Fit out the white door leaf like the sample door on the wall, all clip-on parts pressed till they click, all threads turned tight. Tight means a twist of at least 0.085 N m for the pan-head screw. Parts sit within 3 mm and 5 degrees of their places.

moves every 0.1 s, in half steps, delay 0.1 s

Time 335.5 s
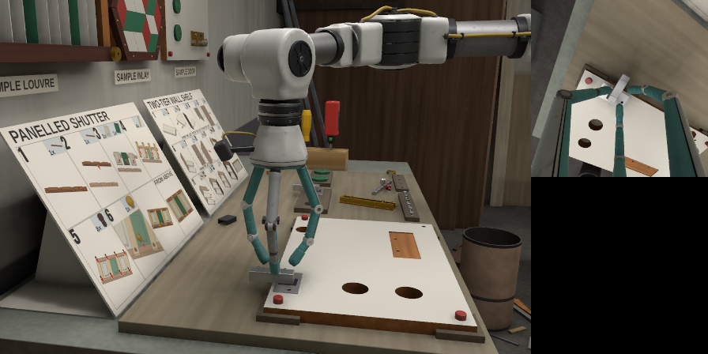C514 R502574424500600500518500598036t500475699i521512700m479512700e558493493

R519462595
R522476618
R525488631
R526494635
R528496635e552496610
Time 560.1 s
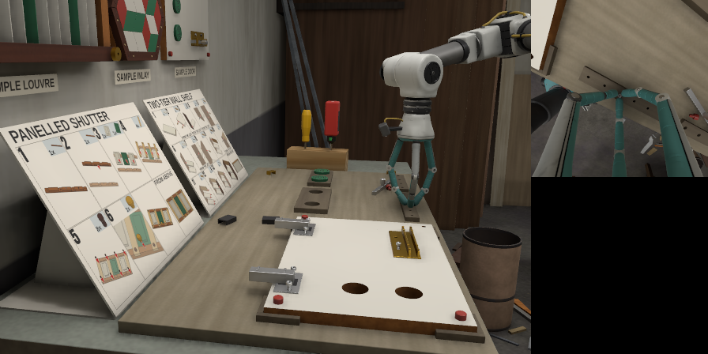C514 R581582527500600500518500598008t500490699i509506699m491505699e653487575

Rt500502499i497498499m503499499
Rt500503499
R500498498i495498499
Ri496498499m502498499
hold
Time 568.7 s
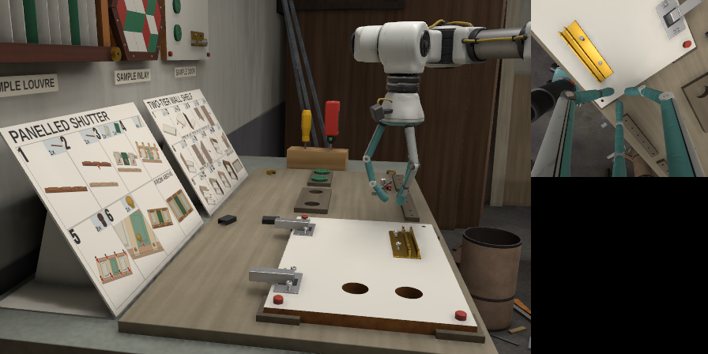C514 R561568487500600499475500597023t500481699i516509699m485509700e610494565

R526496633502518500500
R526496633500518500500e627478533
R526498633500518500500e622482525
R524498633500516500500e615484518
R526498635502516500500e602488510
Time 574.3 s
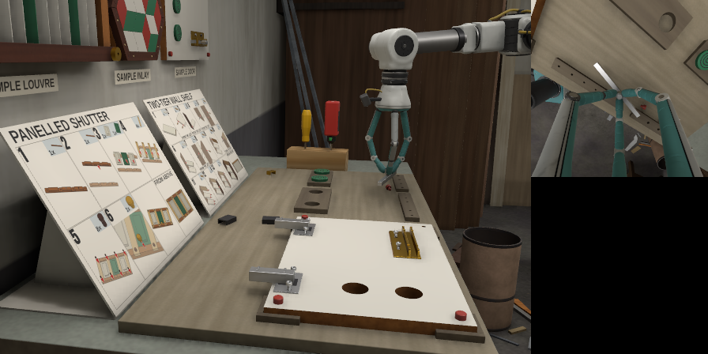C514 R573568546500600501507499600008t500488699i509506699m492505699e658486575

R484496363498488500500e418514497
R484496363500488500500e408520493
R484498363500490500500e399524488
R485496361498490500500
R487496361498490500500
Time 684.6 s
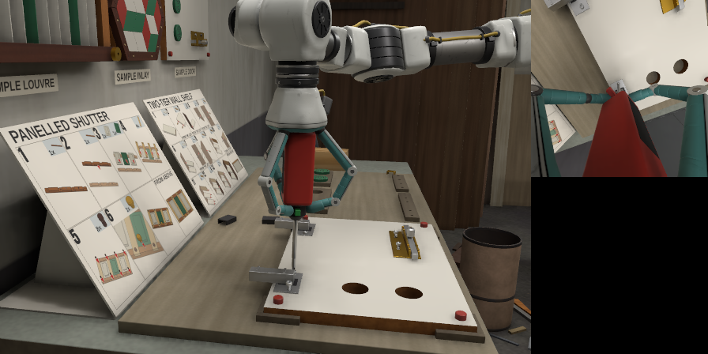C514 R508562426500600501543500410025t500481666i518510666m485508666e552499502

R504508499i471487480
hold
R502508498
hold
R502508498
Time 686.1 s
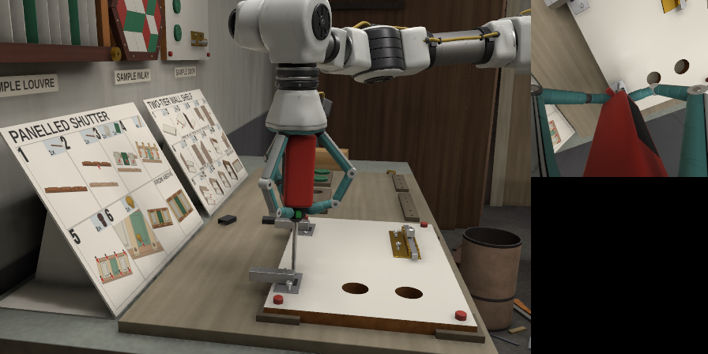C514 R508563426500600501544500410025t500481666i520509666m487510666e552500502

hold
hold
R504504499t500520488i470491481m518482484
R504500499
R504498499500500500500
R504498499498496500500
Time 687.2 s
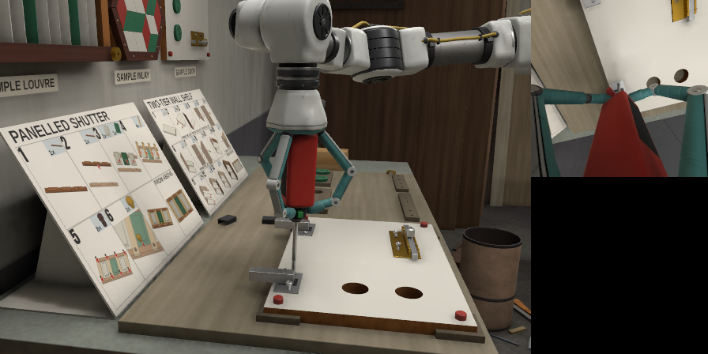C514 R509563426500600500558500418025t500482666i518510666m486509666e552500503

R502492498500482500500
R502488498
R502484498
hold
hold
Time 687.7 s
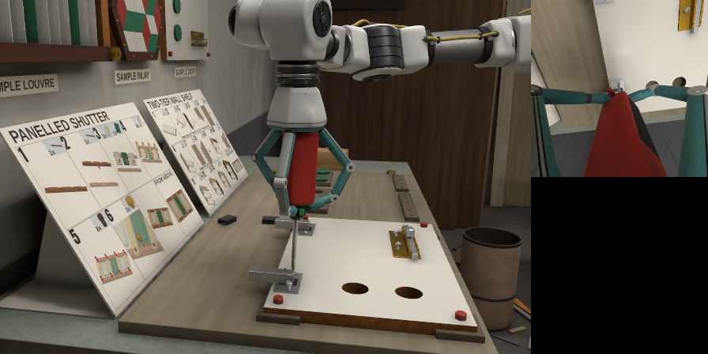C514 R508562426500600501566500425025t500482666i518511666m485509666e552499503

hold
hold
R504486499500502500500
R505474497500504500500
R500456484500510500500
R497446465500514500500
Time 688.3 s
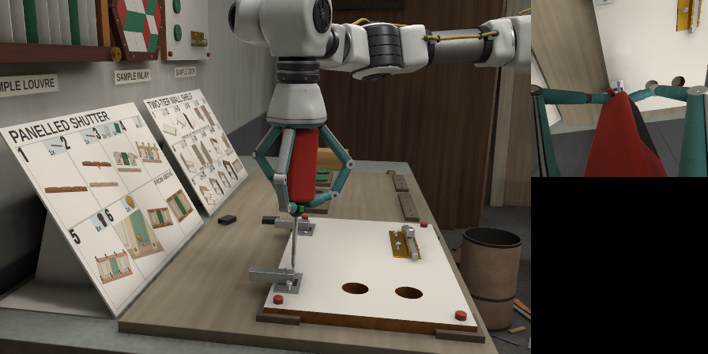C514 R508560426500600500565500424025t500482666i518511666m485509666e552498503

R494458441500520500500
R492480426500520500500
R493504434500518500500
R494518457500514502500
R499516480
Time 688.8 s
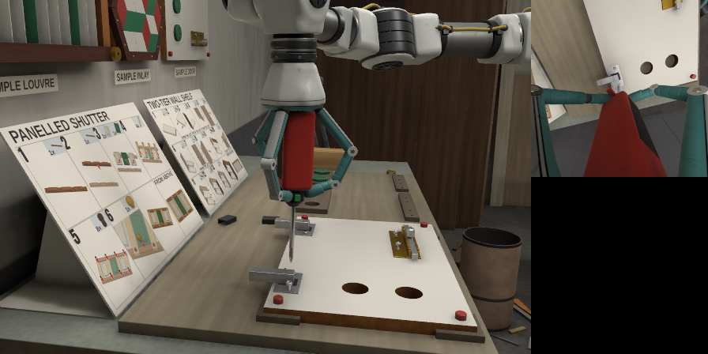C514 R507554415501600500555500417025t500482666i518511666m485509666e555493489

R501506494500504502500
hold
hold
hold
R506502503
R505510505
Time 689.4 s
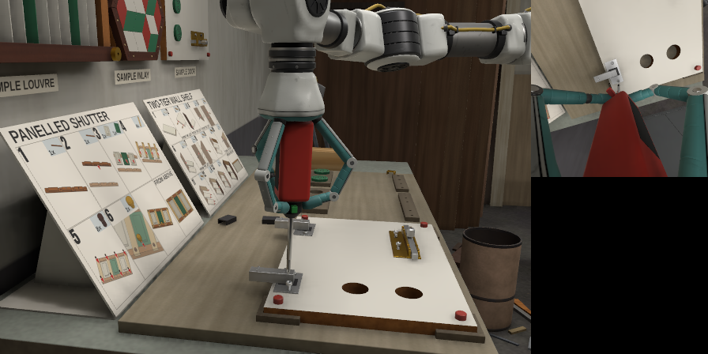C514 R506557412500600500552500415025t500482666i518511666m485509666e556493486

R507516507
R506514503
R504512501
R504510501
R504510501
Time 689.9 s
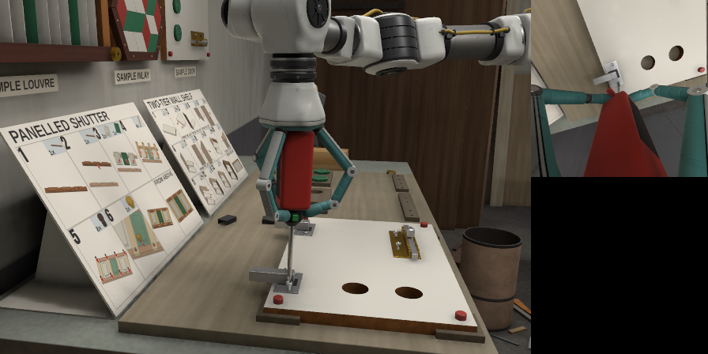C514 R506560413500600500552500415025t500482666i518511666m485509666e555495488

R504512501
hold
hold
R502508498
hold
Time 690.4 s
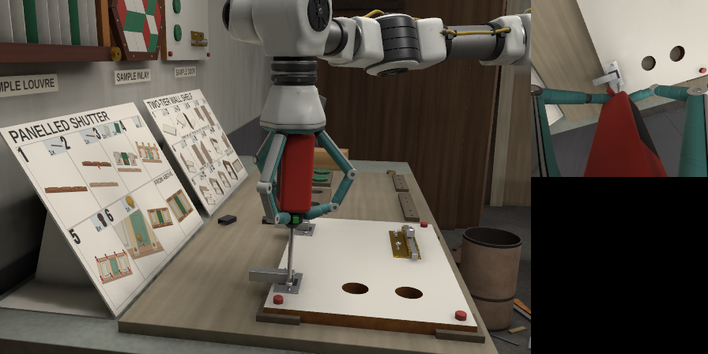C514 R506561413500600500552500415025t500482666i518511666m485508666e555496487

hold
R502508498
hold
hold
R504508499
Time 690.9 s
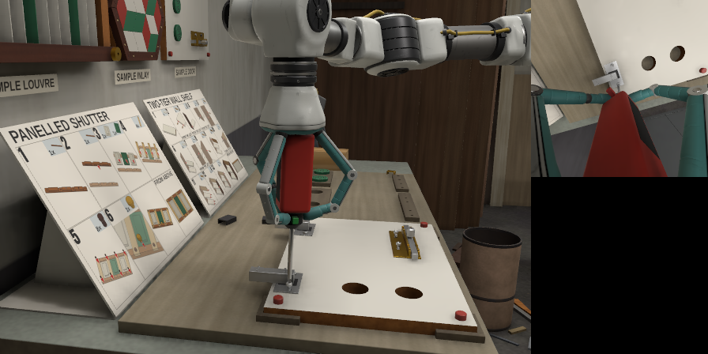C514 R506561413500600501552500415025t500482666i518511666m485508666e555496487

hold
Ri470487479
hold
R502508498
hold
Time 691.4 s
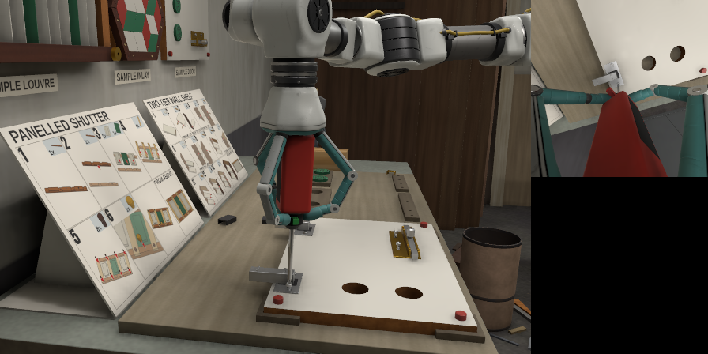C514 R506561413500600501552500415025t500482666i518511666m485508666e555496487

hold
hold
R504508499
hold
hold
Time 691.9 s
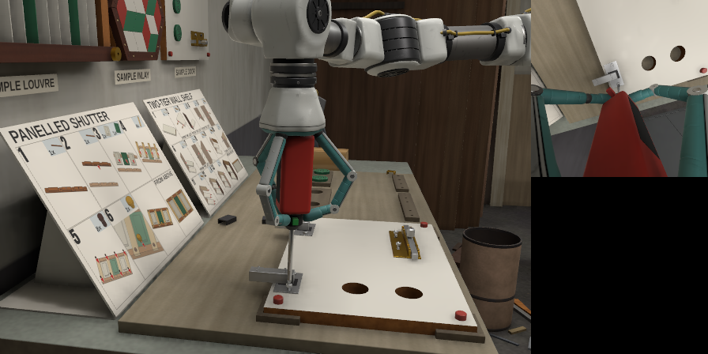C514 R506561413500600501552500415025t500482666i518511666m485508666e555496487

R502508498
hold
R502508498
hold
hold
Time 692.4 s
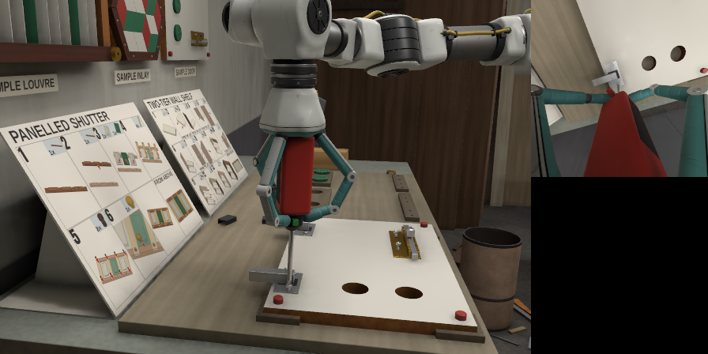C514 R506562413500600501552500415025t500482666i518511666m485508666e555496487

R504508499
hold
Rt500520489m521485484
R502508498
hold
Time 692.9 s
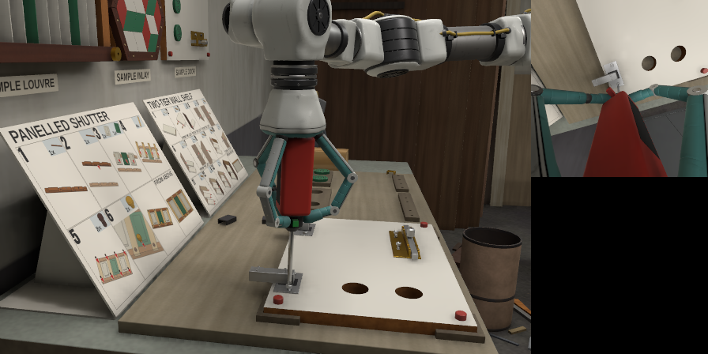C514 R506562413500600501552500415025t500482666i518511666m485508666e555496487

hold
Ri471487480
R504508499
hold
Ri470486479
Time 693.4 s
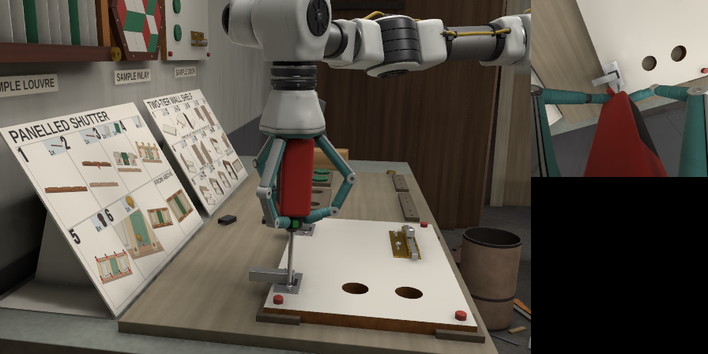C514 R506562413500600501552500415025t500482666i518511666m485508666e555496487

R502508498
hold
R502508498i471487480
hold
R504508499
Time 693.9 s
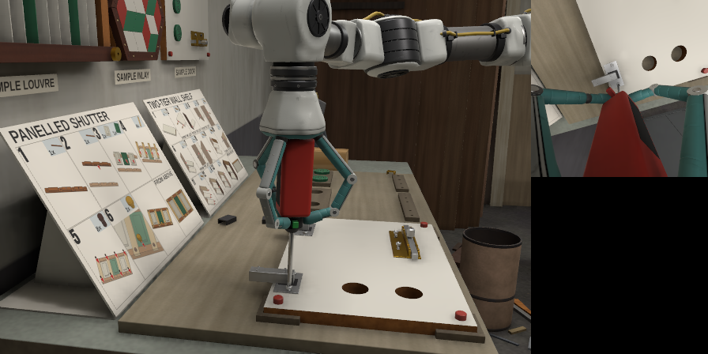C514 R506562413500600501552500415025t500482666i518511666m485508666e555497487

R504508499
Ri471486479
hold
R502508498
hold
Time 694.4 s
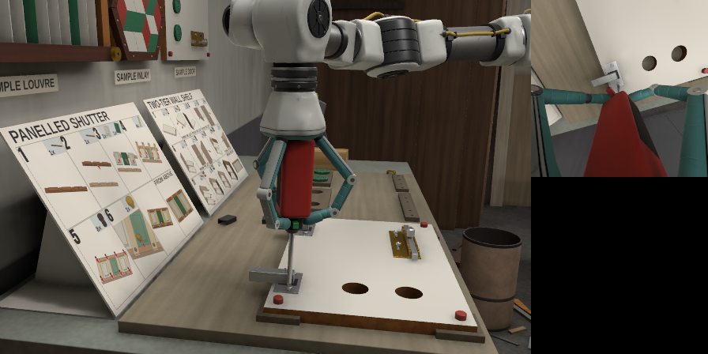C514 R506563413500600501552500415025t500482666i518510666m485508666e555497487

hold
hold
hold
hold
hold
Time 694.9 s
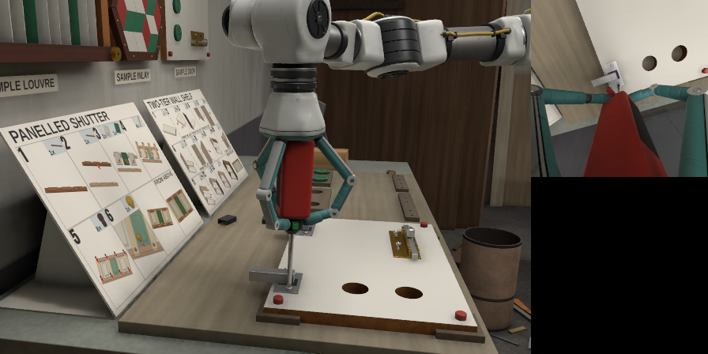C514 R506563413500600501552500415025t500482666i518510666m485508666e555497487

hold
R504508499
R504508499i471488480
hold
hold
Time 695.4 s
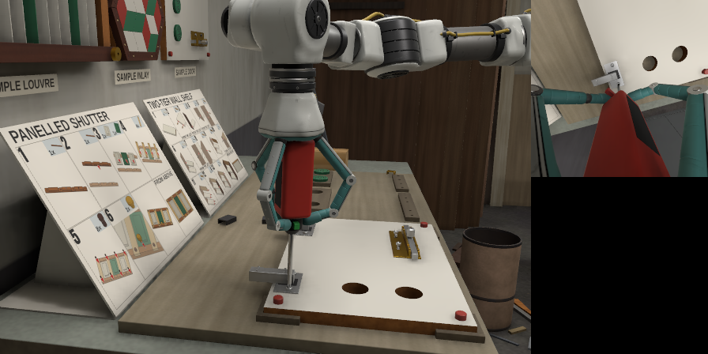C514 R506563413500600501553500415025t500481666i520509666m487510666e556497487

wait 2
R504504499
R504500499
R504498499500502500500
R504498499500496500500
R506498499498486500500t500520488i470490481m519482484
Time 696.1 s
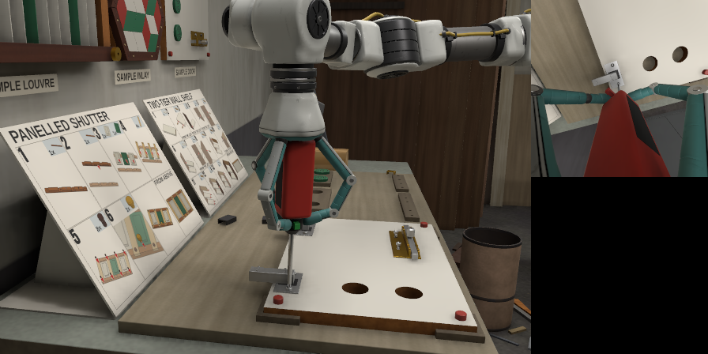C514 R506563413500600501554501416025t500482666i520509666m487510666e555497487

R506496499498474500500
R506496501498466500500
R504496499500464500500i470488479
R504494499500472500500
R504490499500482500500
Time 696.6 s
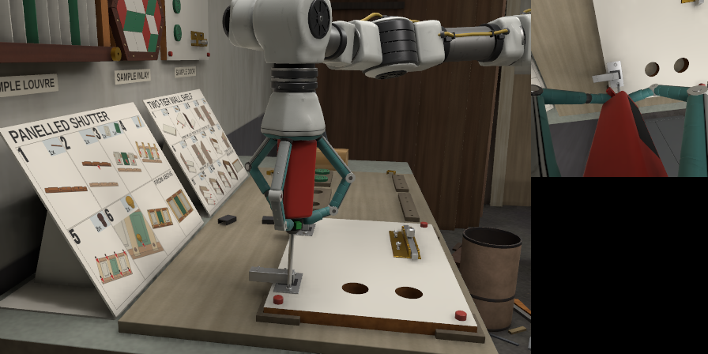C514 R506563413500600500569500427025t500482666i518510666m485509666e555497488

R504488499
R504484499
hold
hold
R502494500
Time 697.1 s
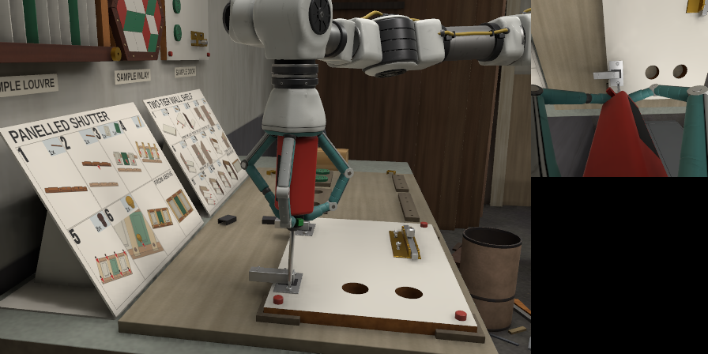C514 R507562413500600500574500433025t500482666i518510666m485509666e555496488

hold
hold
R504486501
R508474503500498500500
R522460515
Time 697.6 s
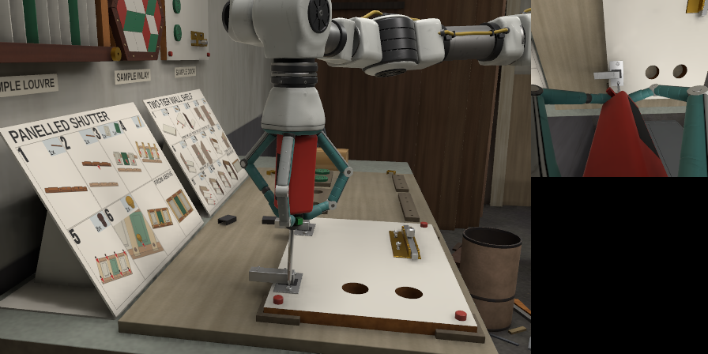C514 R506561413500600500574500433025t500482666i518510666m485509666e555496488

R542452530
R568458550
R590468567
R602482579
R608490583500498498500
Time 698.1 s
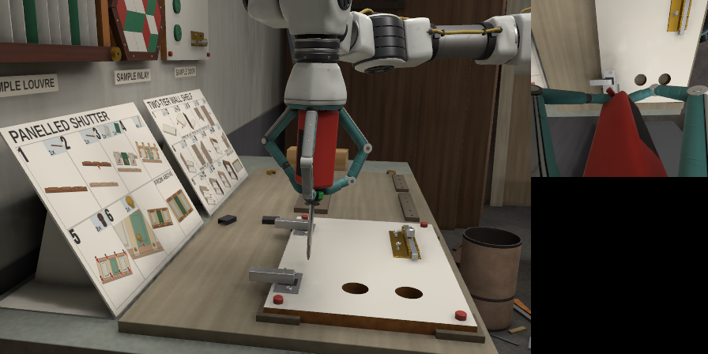C514 R516554420499600500575500434025t500482666i518510666m485509666e552495501

R608494583e498504605
R610498582e503496599
R610496582
R608500579
R599504574503498496500
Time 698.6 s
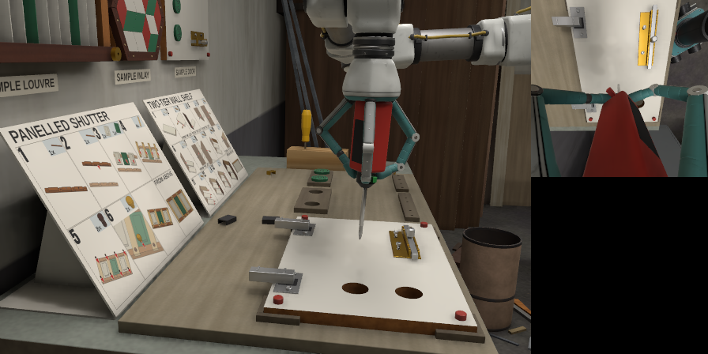C514 R538553438499600499575500434025t500482666i518511666m485509666e552496525

R586508562
R564514545
R545518528
R524514515
hold
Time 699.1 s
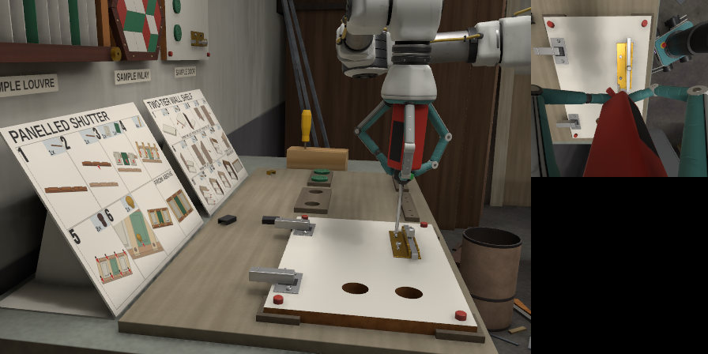C514 R555555451500600500576500435025t500482666i518511666m485509666e554499538

hold
hold
hold
R504502499
R504514501
R504520503
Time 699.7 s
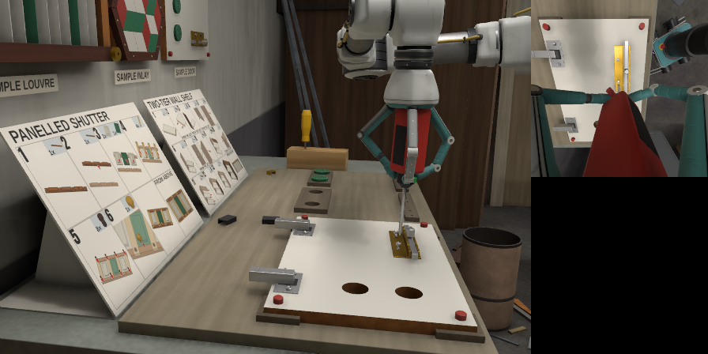C514 R556557452501600500576500435025t500482666i518511666m485509666e555500539

R504520503
R504514501
R504510501
R502510498
hold
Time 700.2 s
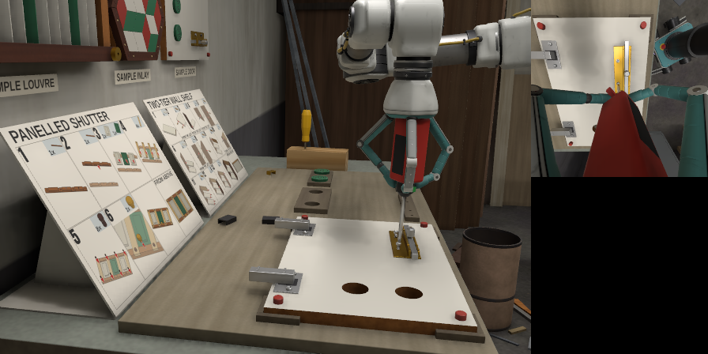C514 R556561453501600501576500435025t500481666i518510666m485508666e555502540

hold
R502506498
hold
hold
hold
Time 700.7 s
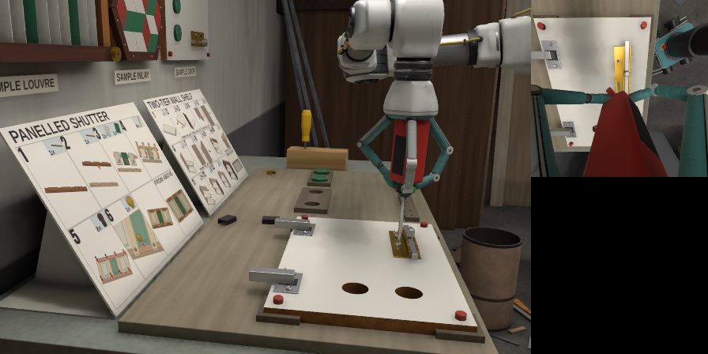C514 R556561453500600501576500435025t500482666i518510666m485508666e555502540

hold
hold
hold
hold
hold
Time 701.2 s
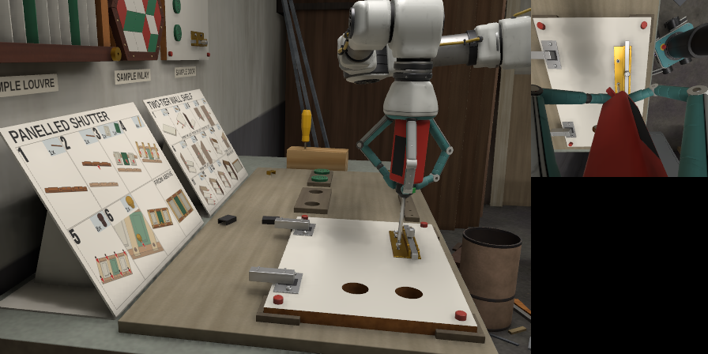C514 R556561453500600501576500435025t500482666i518510666m485508666e555502540

R504506499
hold
hold
hold
hold
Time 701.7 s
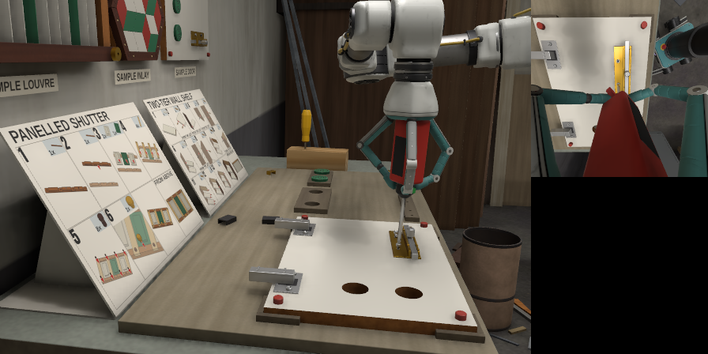C514 R556561453500600501576500435025t500481666i518510666m485508666e555502540

Ri470487479m521485484
hold
hold
R503506496
hold
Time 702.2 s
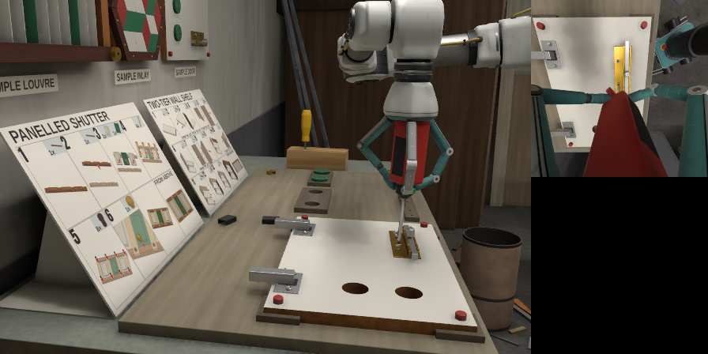C514 R556561453500600501576500435025t500482666i518510666m485509666e555502540

Ri471487480
hold
hold
hold
R504506499
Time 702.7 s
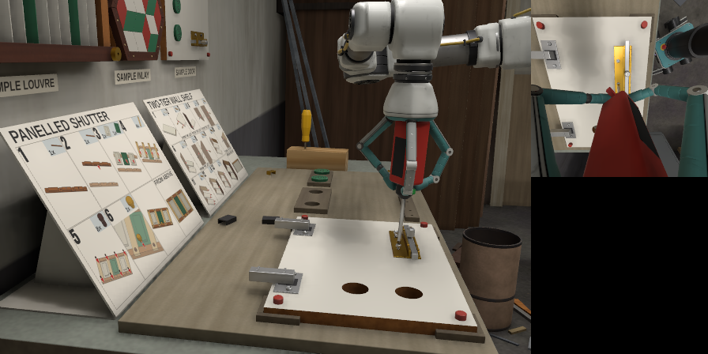C514 R556562453500600501576500435025t500482666i518510666m485509666e555502539

hold
hold
hold
hold
hold
